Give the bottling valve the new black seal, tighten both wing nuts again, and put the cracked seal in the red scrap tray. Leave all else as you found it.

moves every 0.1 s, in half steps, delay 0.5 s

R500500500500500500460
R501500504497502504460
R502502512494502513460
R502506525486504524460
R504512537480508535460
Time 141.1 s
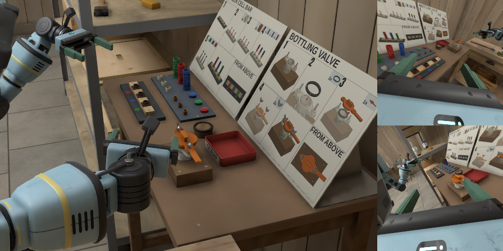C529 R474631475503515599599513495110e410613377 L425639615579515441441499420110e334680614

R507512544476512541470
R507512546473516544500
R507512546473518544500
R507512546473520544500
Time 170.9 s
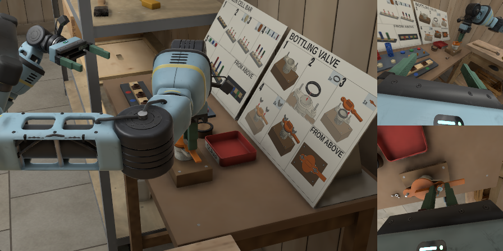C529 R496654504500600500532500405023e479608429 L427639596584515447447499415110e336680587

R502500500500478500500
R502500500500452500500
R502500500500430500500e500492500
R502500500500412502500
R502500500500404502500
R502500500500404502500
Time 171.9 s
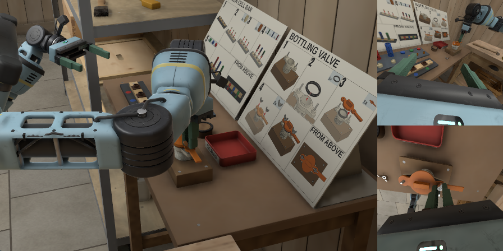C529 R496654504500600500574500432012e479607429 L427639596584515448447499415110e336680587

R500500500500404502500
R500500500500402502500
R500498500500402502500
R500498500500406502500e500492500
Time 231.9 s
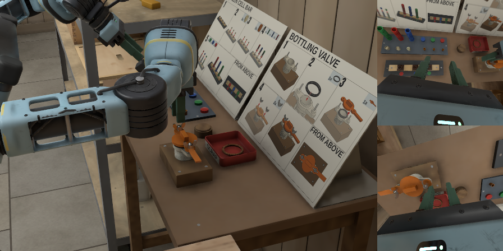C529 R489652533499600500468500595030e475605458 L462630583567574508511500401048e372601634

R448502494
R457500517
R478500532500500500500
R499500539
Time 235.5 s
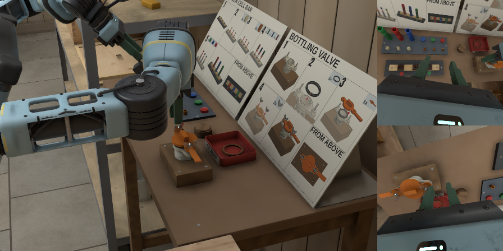C529 R488652533500600500468500595030e475606457 L462630583567574508511500401048e372601634

R480502487
R492504490
R499510494
R502512499
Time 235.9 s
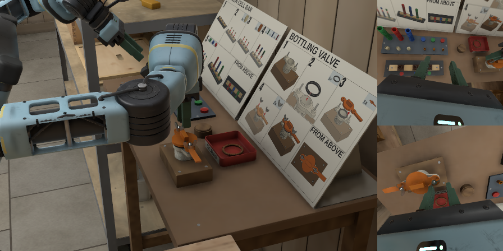C529 R491653527500600500468500595030e476606453 L462630583567574508511500401048e372601634

R500510500
hold
R500500500
R502498500500500500477
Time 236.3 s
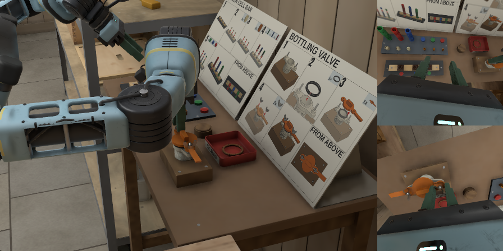C529 R489653524500600501468499595023e477607448 L462630583567574508511500401048e372601634

hold
R500500500
hold
hold
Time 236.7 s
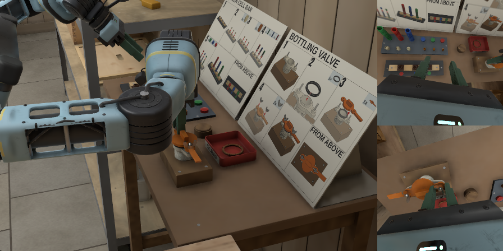C529 R489655524500600500468500595023e477608448 L462630583567574508511500401048e372601634

hold
R500500500500524500500
R500500500500552500500
R500500500500578498500
R500500500500596498500
R500500500500604498500
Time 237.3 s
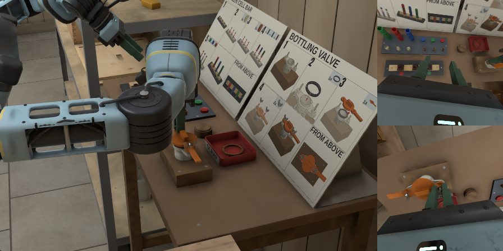C529 R489655524500600500468500595012e477608448 L462630583567574508511500401048e372601634

R500500500500606498500
R500500500500608498500
R500500500500608498500
R500500500500606498500
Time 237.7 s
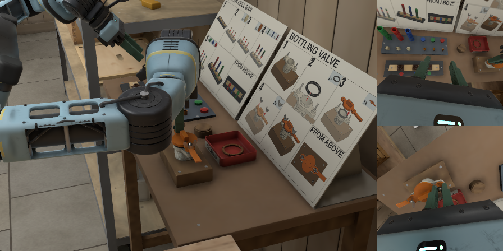C529 R489655524500600500503500600012e477608448 L462630583567574508511500401048e372601634

R500500500501606496500
R500500500501606496500e500496498
R500500500500606498500
R502500500500608498500
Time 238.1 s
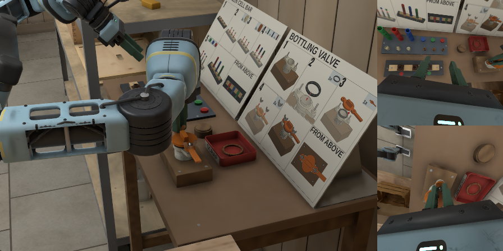C529 R489655524499600500573500568012e477609449 L462630583567574508511500401048e372601634

R502500500500608498500
R502500500500608498500
R502500500499608496500
R502500500499608496500
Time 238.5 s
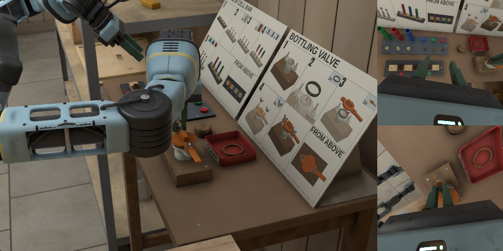C529 R489655524500600500600500495012e477609448 L462630583567574508511500401048e372601634

R502500500500604498500
R502500500500588498500
R502500500499568498500
R502500500499540498500
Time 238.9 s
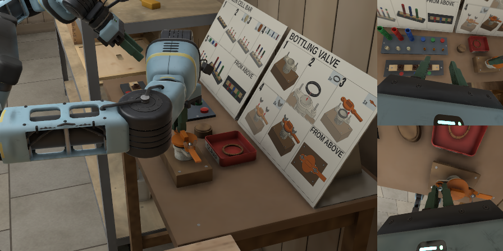C529 R489655524499600500565501424012e477610448 L462630583567574508511500401048e372601634

hold
hold
R502500500500504498514
R502500500500504498509
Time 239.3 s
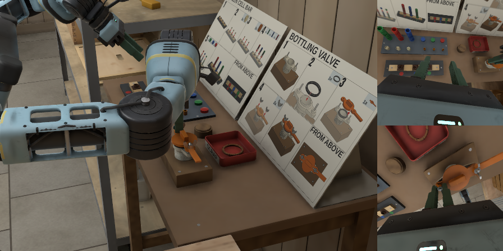C529 R489655524499600500498500400012e477611449 L462630583567574508511500401048e372601634

hold
R498500500498502500500
R498498500
R500490500
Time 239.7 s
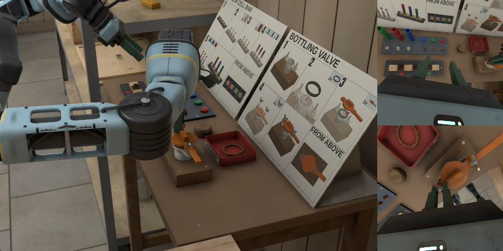C529 R489655524499600500483500402012e477611449 L462630583567574508511500401048e372601634

R500480500
R500460498
R502444490503496497540
R513442462508480481540
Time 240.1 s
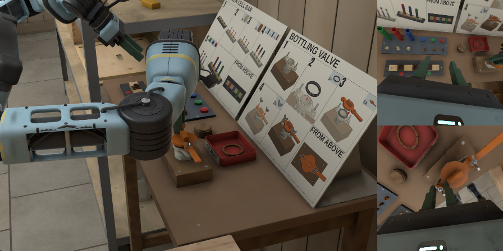C529 R489655524500600500481500402021e477611449 L462630583567574508511500401048e372601634

R524450432512466468540
R530456415512458460540
R532462409510456457530
R532464409507458454500
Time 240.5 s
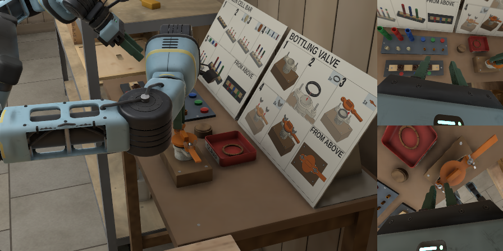C529 R489652524500600500481500402021e477608449 L462630583567574508511500401048e372601634

R531464413502460455500
R524468425499466461500
R520474439500474467500
R514482458499482477500e475496441
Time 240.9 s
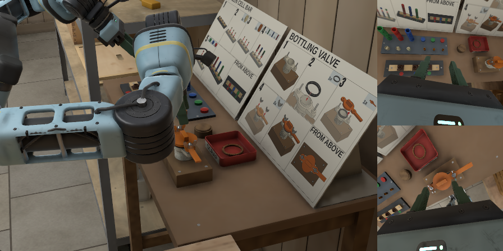C529 R494638511521597510504509401064e479603431 L462630583567574507511500401048e372601634

R508490475499490485500e483496465
R505496489499496494500e492494484
Re497496495
hold
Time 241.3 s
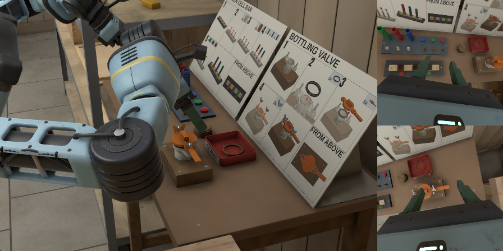C529 R500631494544587522533507406080e474603405 L462630583567574507511500401048e372601634

hold
hold
hold
hold
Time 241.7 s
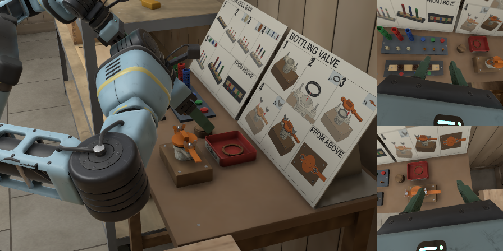C529 R502628486555579528544500410080e470602396 L462630583567574508511500401048e372601634

hold
hold
hold
hold
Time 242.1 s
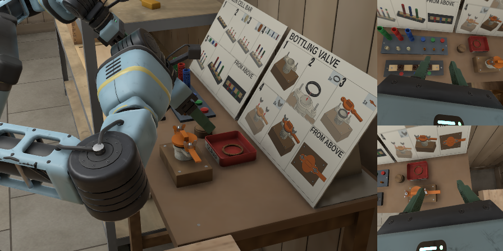C529 R502628486555579528544500410080e470602396 L462630583567574508511500401048e372601634

hold
hold
hold
hold
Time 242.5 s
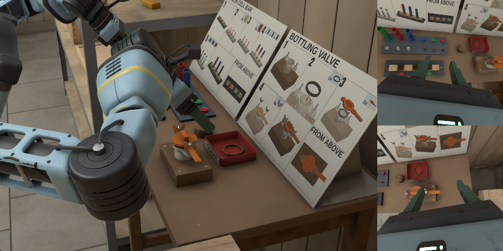C529 R502628486555579527544500410080e470602396 L462630583567574508511500401048e372601634

done
